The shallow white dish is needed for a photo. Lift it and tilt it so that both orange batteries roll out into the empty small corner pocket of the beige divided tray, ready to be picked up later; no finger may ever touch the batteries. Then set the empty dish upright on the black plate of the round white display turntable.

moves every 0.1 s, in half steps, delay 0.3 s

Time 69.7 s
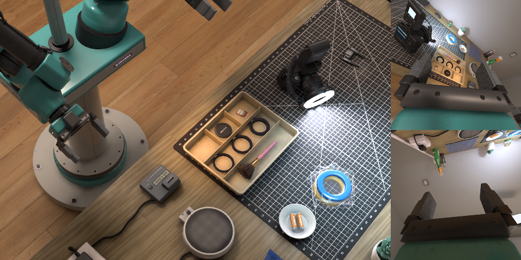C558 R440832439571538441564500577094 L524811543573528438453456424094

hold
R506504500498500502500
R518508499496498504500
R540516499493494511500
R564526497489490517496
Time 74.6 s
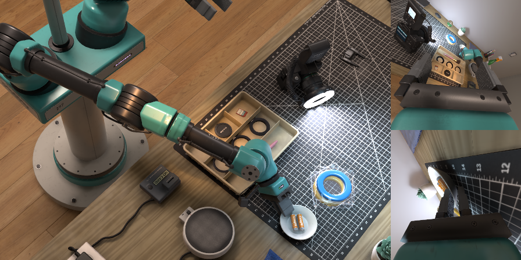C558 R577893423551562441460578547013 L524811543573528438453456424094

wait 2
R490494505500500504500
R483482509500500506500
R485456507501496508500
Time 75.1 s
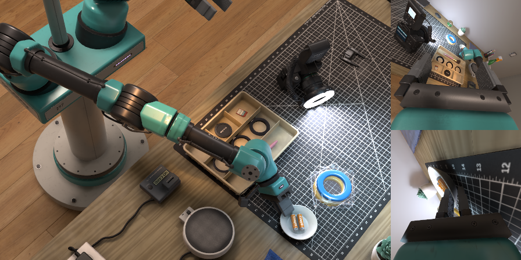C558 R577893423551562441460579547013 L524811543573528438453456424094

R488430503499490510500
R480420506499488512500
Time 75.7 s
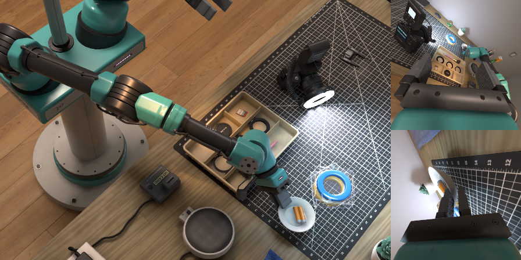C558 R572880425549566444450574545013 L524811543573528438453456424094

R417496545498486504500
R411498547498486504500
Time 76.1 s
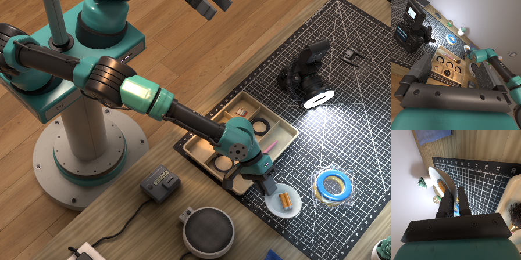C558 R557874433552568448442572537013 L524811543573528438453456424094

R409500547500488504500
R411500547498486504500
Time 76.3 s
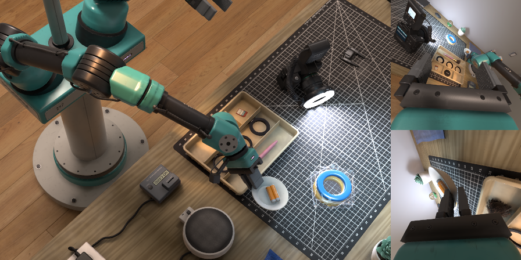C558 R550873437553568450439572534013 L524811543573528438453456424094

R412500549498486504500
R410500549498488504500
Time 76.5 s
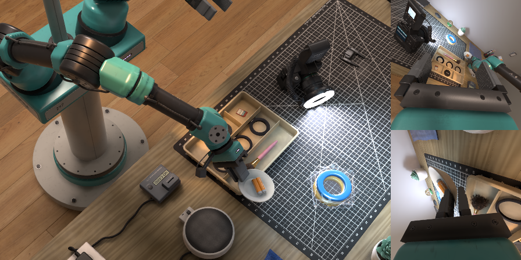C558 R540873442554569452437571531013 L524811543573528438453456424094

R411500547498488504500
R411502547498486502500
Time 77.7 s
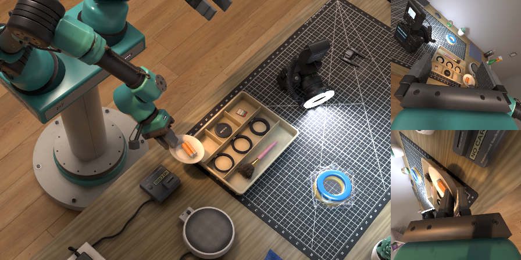C558 R490876469559572465426566510013 L524811543573528438453456424094

R500500500494502506500
R500502502487502513500
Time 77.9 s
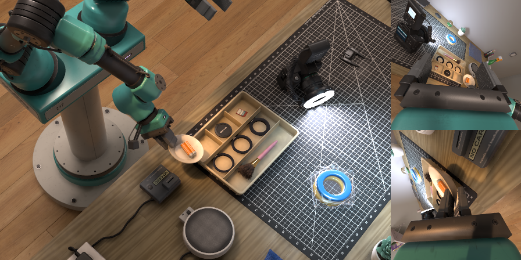C558 R490876469559572465426566510013 L524811543573528438453456424094

R500502504481502520500
R500500506478502526500
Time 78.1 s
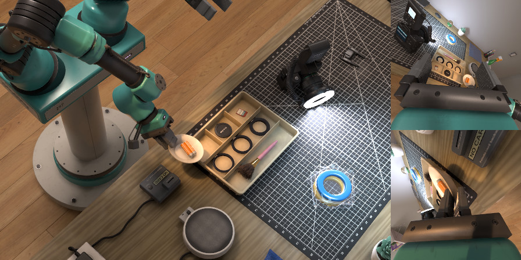C558 R490876469559572465426566510013 L524811543573528438453456424094

R504492506478502528500
R508486505478502528500
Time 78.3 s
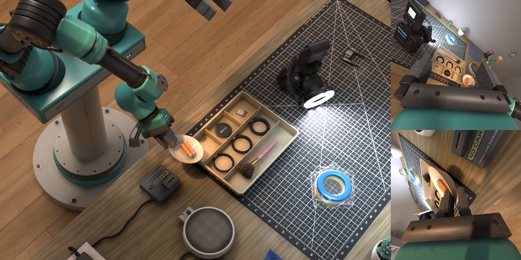C558 R490876469554574459421561507013 L524811543573528438453456424094

R509484507482500525500
R509486507484500523500
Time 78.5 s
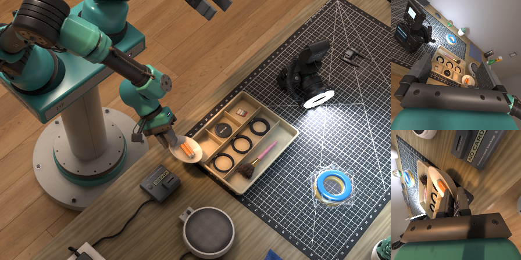C558 R490876470548575454417555504013 L524811543573528438453456424094

R508486505484500521500
R511486507484500521500
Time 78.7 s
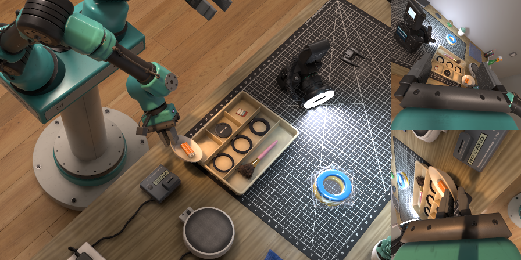C558 R491875470537576446410544500013 L524811543573528438453456424094

R511488507484500521500
R511490507483500519500
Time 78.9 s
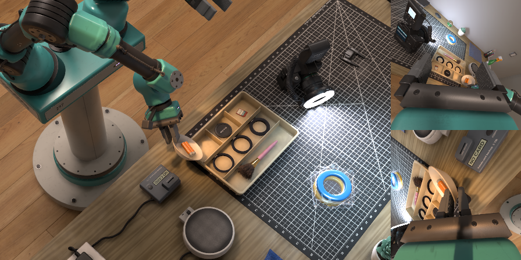C558 R492873471532576443407538498013 L524811543573528438453456424094

R511488507483500519500
R511488509484500521500
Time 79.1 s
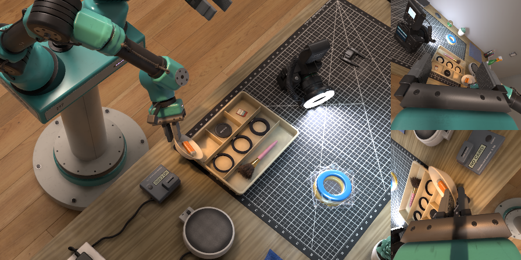C558 R493872472525574438404528495013 L524811543573528438453456424094

R513490509486500521500
R513492509486500521500
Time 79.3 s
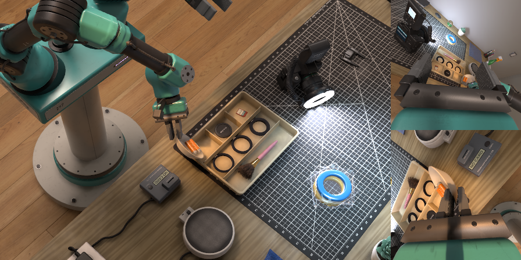C558 R494871473519572433402520494013 L524811543573528438453456424094

R513494509484500521500
R513494509484500521500
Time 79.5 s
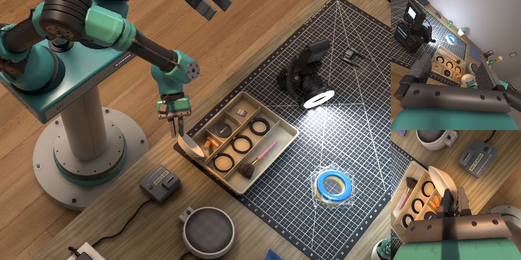C558 R495869474513569429401511493013 L524811543573528438453456424094

R511494509485500519500
R509494507489500513500
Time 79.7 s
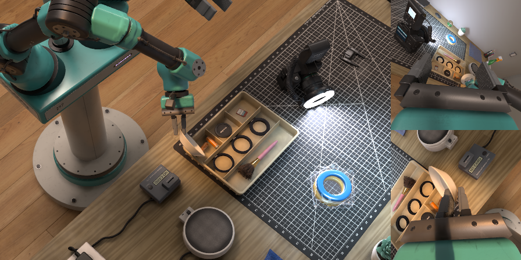C558 R497869474509567426400505492013 L524811543573528438453456424094

R504496504494500506500
R502498502498500502500
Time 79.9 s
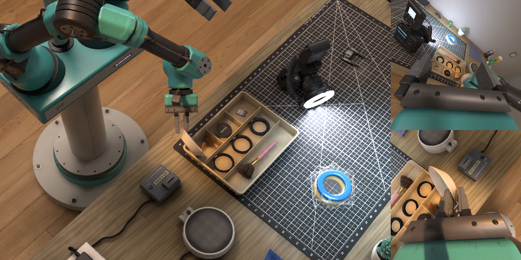C558 R498868475503563422400496492013 L524811543573528438453456424094

hold
R500500500
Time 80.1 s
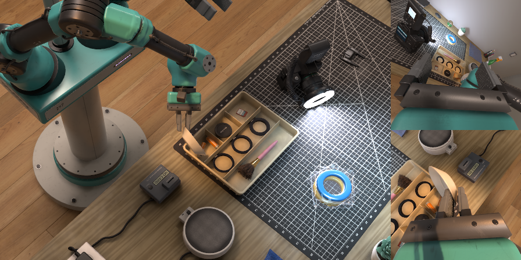C558 R499868476500559420401490493013 L524811543573528438453456424094

hold
hold
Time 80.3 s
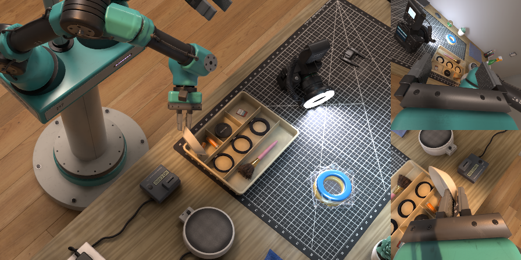C558 R499867476499559419401489493013 L524811543573528438453456424094

R501496490502502496500
R502492478505504490500
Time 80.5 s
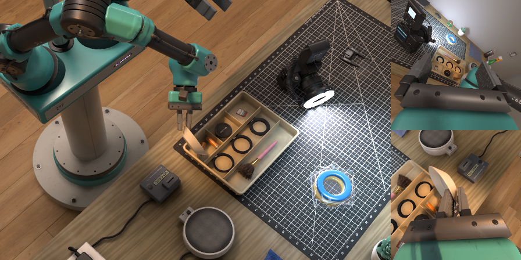C558 R499867476499559419401489493013 L524811543573528438453456424094

R505488463511508481500
R506486451516510475500
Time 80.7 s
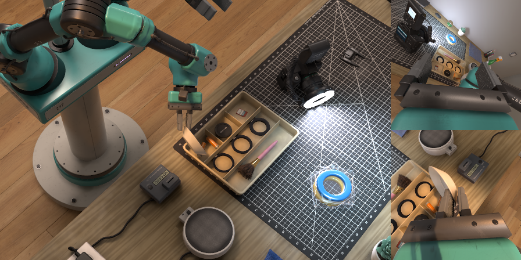C558 R499867475500560420401490493013 L524811543573528438453456424094

R508490443518512473500
R507496441516512469500
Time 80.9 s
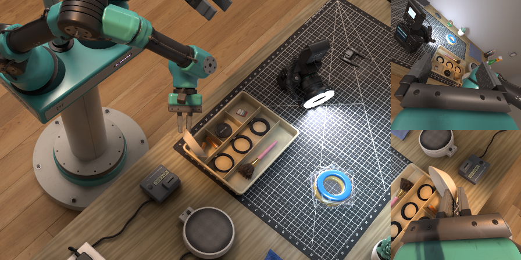C558 R500866472501563422400497496013 L524811543573528438453456424094

R508504443516512469500
R508508443516512469500
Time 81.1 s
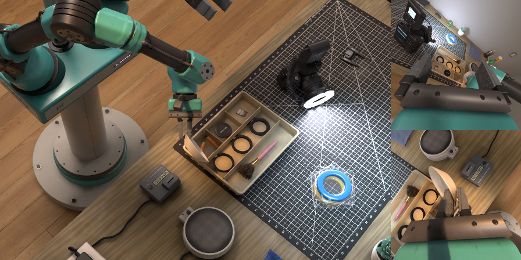C558 R501865466505568426400507501013 L524811543573528438453456424094

R510512443516512469500
R510512443513512467500
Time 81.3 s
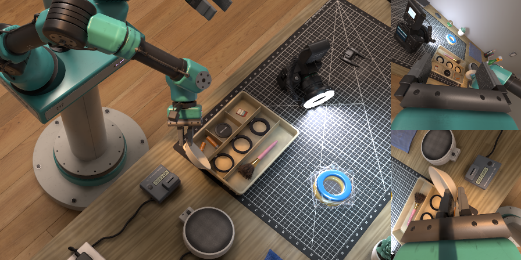C558 R501865459509571430402519506013 L524811543573528438453456424094

R510514443513512467500
R510514443513512467500
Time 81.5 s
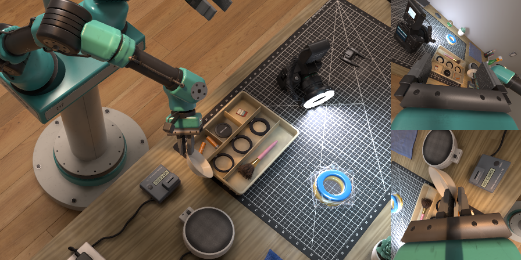C558 R502867453515574434405530512013 L524811543573528438453456424094

R510514443513512467500
R512516443511514467500
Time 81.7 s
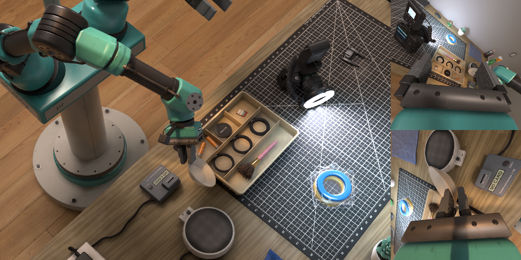C558 R503868448519575436409538517013 L524811543573528438453456424094

R514518445509514467500
R514518443507512465500
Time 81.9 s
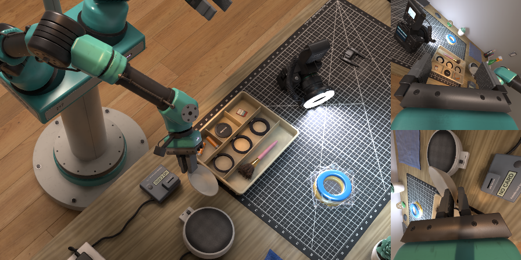C558 R505870441527575440417550525013 L524811543573528438453456424094

R514516443507512465500
R514518443507512465500
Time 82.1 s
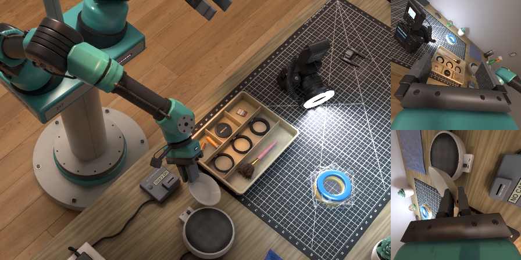C558 R506872436532574441423557530013 L524811543573528438453456424094

R514520445507512465500
R514520445507512467500
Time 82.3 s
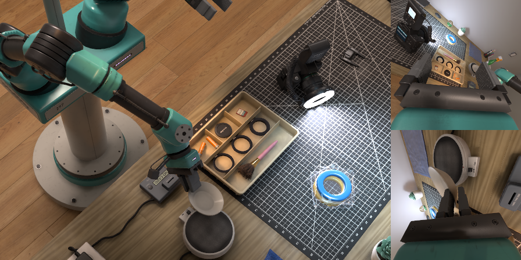C558 R507873430539571442433565535013 L524811543573528438453456424094

R511528455506510473500
R507536467503508482500
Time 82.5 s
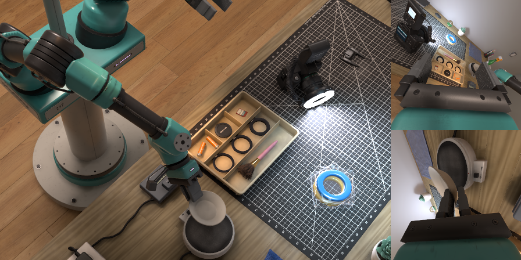C558 R509876422546567442446573542013 L524811543573528438453456424094

R505530484501504490500
R502522494
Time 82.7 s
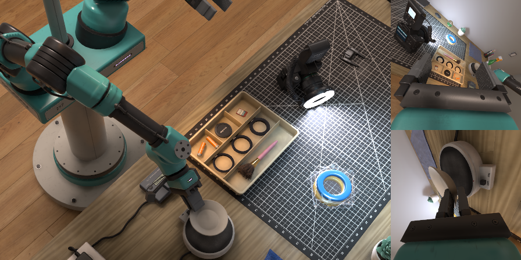C558 R510879417551564442456577546013 L524811543573528438453456424094

R500516498500500498500
R500514500
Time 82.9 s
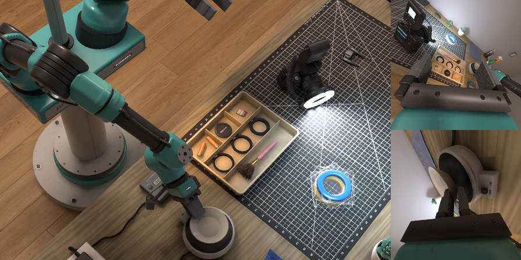C558 R511883415552562441460578547013 L524811543573528438453456424094

R500508502
hold
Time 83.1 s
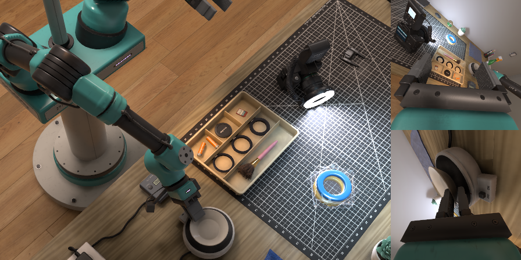C558 R511885414553561441461579547013 L524811543573528438453456424094

hold
R500510502502500502510
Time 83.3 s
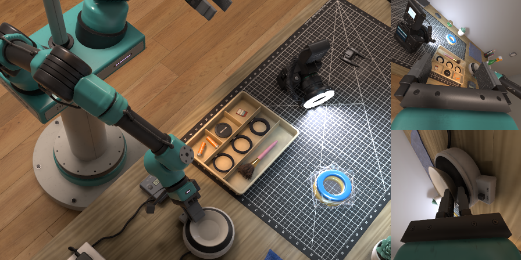C558 R511885414553561441461579547013 L524811543573528438453456424094

R500510502502500502505
hold
hold
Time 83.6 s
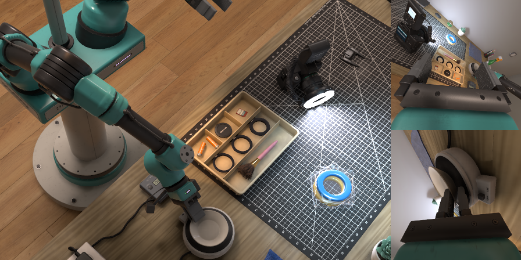C558 R511885414553561441461580547013 L524811543573528438453456424094

R496506504
R494498506
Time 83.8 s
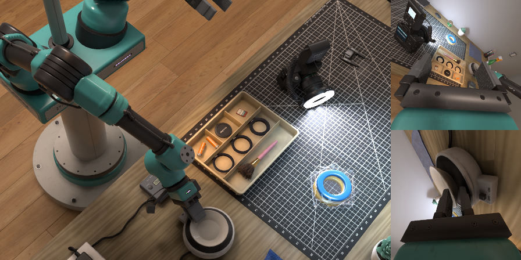C558 R511885414553561441461579547017 L524811543573528438453456424094

R487486515
R480476522
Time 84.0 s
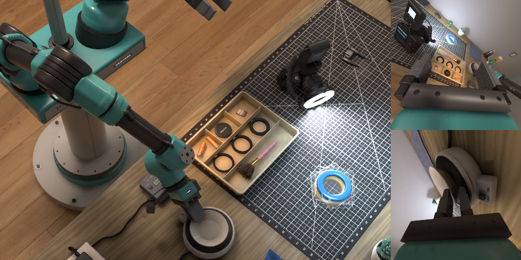C558 R511885414553561441461579547017 L524811543573528438453456424094

R474456528500500500527
R471436534
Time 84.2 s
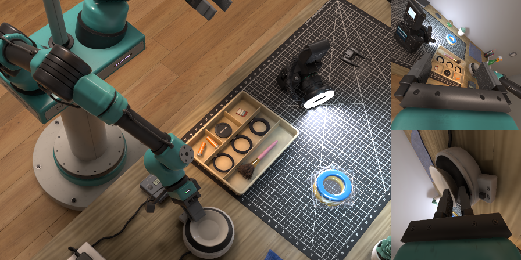C558 R510884415553561441461579547018 L524811543573528438453456424094

R469420537500500500540
R470424532500500500540
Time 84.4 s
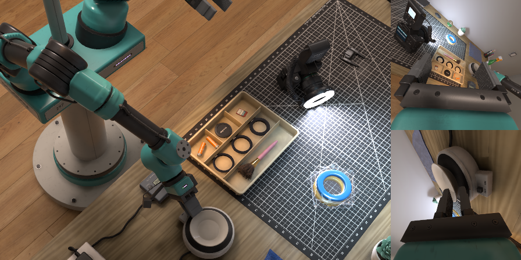C558 R507879418553561441461579547022 L524811543573528438453456424094

R476438526500500500540
R483456517500500500540
